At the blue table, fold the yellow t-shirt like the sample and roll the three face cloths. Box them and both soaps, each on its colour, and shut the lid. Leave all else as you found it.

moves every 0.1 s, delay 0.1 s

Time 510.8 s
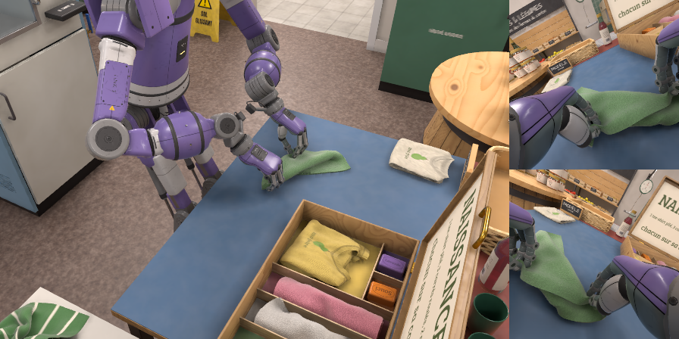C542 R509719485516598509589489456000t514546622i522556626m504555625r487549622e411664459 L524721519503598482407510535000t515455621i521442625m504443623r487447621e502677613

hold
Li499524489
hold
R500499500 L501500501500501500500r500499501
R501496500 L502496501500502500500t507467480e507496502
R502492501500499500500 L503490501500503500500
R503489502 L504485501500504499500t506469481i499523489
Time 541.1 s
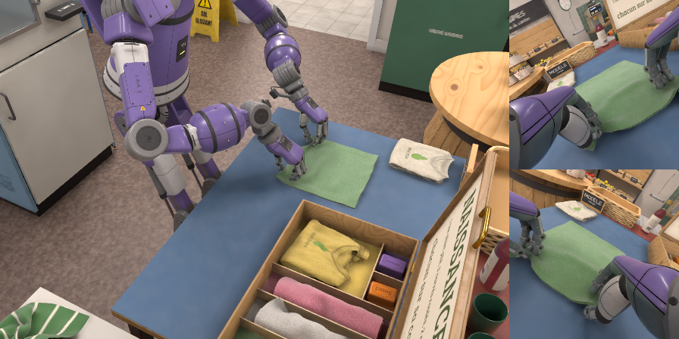C542 R521720499495598519593512464026t515527625i521567625m504569625r488568622e434666462 L541721533500598481415510551000t517458622i522442625m505443625r488449622e509667629

R499499500502500505500t500496500i500504500m500502500r500504500e508495497
R499499501503500505500t500497500
R499499500502500505500
R500499501
hold
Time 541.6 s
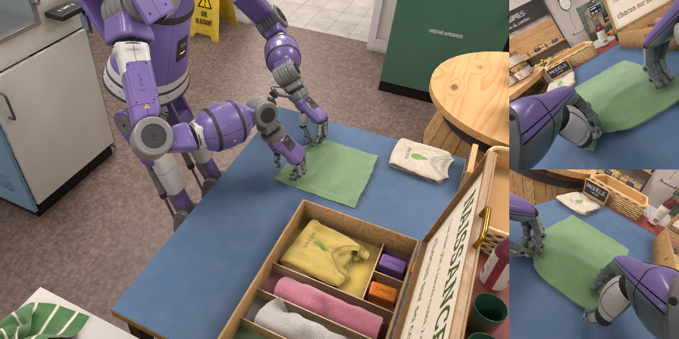C542 R520719499486597522591521465034t515522625i521572625m504571625r488572622e437665461 L541721533500598481415510551000t517458622i522442625m505443625r488449622e509667629

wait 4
R501501499
hold
hold
hold
R500501500499500497500t500501500i500499500r500499500
